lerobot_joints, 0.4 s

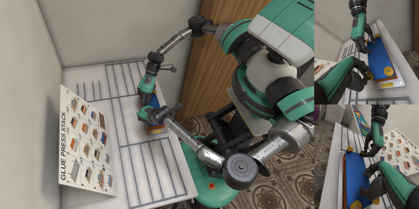R joints 42 69 -50 112 88 -46 -26, 465 -199 75, 6 9 -99, 56 82 11, 38, tips 16 20 124, 23 73 126, 6 73 125, -10 40 66, -22 39 60. L joints 82 25 -90 89 84 -47 -11, 492 -66 79, 0 0 -100, -30 95 0, 0, tips 4 -44 119, 24 -63 125, 6 -54 123, -10 -43 56, -22 -41 51. Torso joints 264. Base. Camera 653 490 948, -20 -59 -78, -97 25 6
{"right_j1.pos": 41.9, "right_j2.pos": 68.6, "right_j3.pos": -49.5, "right_j4.pos": 111.5, "right_j5.pos": 87.6, "right_j6.pos": -45.8, "right_j7.pos": -26.3, "right_grip.pos": 39, "right_thumb_x.pos": 16.4, "right_thumb_y.pos": 20.3, "right_thumb_z.pos": 124.5, "right_index_x.pos": 23.3, "right_index_y.pos": 72.9, "right_index_z.pos": 125.6, "right_middle_x.pos": 5.9, "right_middle_y.pos": 73.4, "right_middle_z.pos": 125.1, "right_ring_x.pos": -9.8, "right_ring_y.pos": 40.3, "right_ring_z.pos": 66.0, "right_little_x.pos": -21.5, "right_little_y.pos": 39.0, "right_little_z.pos": 59.6, "left_j1.pos": 81.6, "left_j2.pos": 25.2, "left_j3.pos": -89.7, "left_j4.pos": 89.0, "left_j5.pos": 83.6, "left_j6.pos": -47.5, "left_j7.pos": -11.0, "left_grip.pos": 0, "left_thumb_x.pos": 4.3, "left_thumb_y.pos": -43.8, "left_thumb_z.pos": 119.3, "left_index_x.pos": 23.7, "left_index_y.pos": -63.2, "left_index_z.pos": 125.0, "left_middle_x.pos": 6.4, "left_middle_y.pos": -54.4, "left_middle_z.pos": 122.7, "left_ring_x.pos": -10.1, "left_ring_y.pos": -42.7, "left_ring_z.pos": 55.7, "left_little_x.pos": -21.8, "left_little_y.pos": -41.4, "left_little_z.pos": 51.1, "t1.pos": 263.8, "forward.pos": 0.0, "left.pos": 0.0, "turn_left.pos": 0.0}

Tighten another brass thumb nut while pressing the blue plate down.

{"right_j1.pos": 40.8, "right_j2.pos": 68.8, "right_j3.pos": -49.8, "right_j4.pos": 111.4, "right_j5.pos": 88.0, "right_j6.pos": -44.2, "right_j7.pos": -27.4, "right_grip.pos": 37, "right_thumb_x.pos": 16.0, "right_thumb_y.pos": 22.7, "right_thumb_z.pos": 124.7, "right_index_x.pos": 23.3, "right_index_y.pos": 72.8, "right_index_z.pos": 125.6, "right_middle_x.pos": 5.8, "right_middle_y.pos": 73.3, "right_middle_z.pos": 125.0, "right_ring_x.pos": -9.8, "right_ring_y.pos": 40.4, "right_ring_z.pos": 65.5, "right_little_x.pos": -21.7, "right_little_y.pos": 38.9, "right_little_z.pos": 59.3, "left_j1.pos": 78.7, "left_j2.pos": 19.6, "left_j3.pos": -83.8, "left_j4.pos": 76.9, "left_j5.pos": 101.2, "left_j6.pos": -59.6, "left_j7.pos": -48.0, "left_grip.pos": 0, "left_thumb_x.pos": 15.3, "left_thumb_y.pos": -46.4, "left_thumb_z.pos": 120.7, "left_index_x.pos": 22.6, "left_index_y.pos": -53.8, "left_index_z.pos": 123.6, "left_middle_x.pos": 5.6, "left_middle_y.pos": -52.7, "left_middle_z.pos": 123.2, "left_ring_x.pos": -10.6, "left_ring_y.pos": -42.2, "left_ring_z.pos": 55.6, "left_little_x.pos": -21.4, "left_little_y.pos": -41.4, "left_little_z.pos": 51.2, "t1.pos": 263.3, "forward.pos": -0.1, "left.pos": 0.1, "turn_left.pos": 0.0}
